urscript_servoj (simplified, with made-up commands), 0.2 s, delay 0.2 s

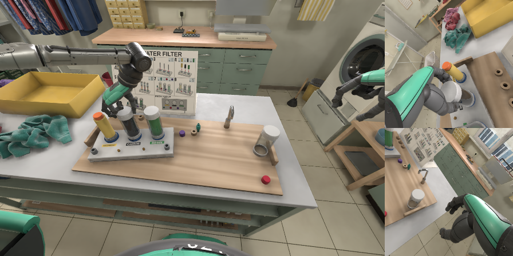R joints 84 89 -71 107 102 -63 -14, 459 -377 1131, 2 1 -100, 86 50 2, 44, tips 15 17 124, 24 76 125, 7 76 126, -10 40 66, -21 39 60. L joints 108 44 -116 91 84 -108 152, 478 316 1032, 0 0 -100, 34 -94 0, 50, tips 16 -13 124, 24 -77 125, 6 -79 125, -10 -40 58, -21 -40 53. Torso joints 337. Base. Head 7 45. Camera 100 10 1393, 67 9 -74, 12 -99 -1
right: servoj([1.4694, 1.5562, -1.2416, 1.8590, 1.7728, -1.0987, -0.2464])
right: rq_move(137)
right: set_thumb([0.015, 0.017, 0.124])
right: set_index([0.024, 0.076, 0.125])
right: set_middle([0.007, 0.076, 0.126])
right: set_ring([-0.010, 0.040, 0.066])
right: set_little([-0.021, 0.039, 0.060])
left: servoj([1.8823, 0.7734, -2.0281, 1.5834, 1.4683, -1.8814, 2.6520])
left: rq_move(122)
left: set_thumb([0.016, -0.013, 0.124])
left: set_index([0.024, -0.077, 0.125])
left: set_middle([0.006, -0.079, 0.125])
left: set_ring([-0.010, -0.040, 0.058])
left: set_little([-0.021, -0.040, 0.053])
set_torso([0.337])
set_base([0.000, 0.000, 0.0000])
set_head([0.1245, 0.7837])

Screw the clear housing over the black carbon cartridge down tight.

right: servoj([1.4686, 1.5571, -1.2423, 1.8603, 1.7723, -1.0972, -0.2463])
right: rq_move(136)
right: set_thumb([0.015, 0.016, 0.124])
right: set_middle([0.006, 0.076, 0.126])
right: set_little([-0.022, 0.039, 0.060])
left: servoj([2.0331, 1.0109, -2.1566, 1.9696, 1.1015, -1.5546, 2.0536])
left: rq_move(161)
left: set_thumb([0.017, -0.036, 0.121])
left: set_index([0.023, -0.066, 0.123])
left: set_middle([0.006, -0.067, 0.122])
left: set_ring([-0.010, -0.041, 0.056])
left: set_little([-0.021, -0.041, 0.052])
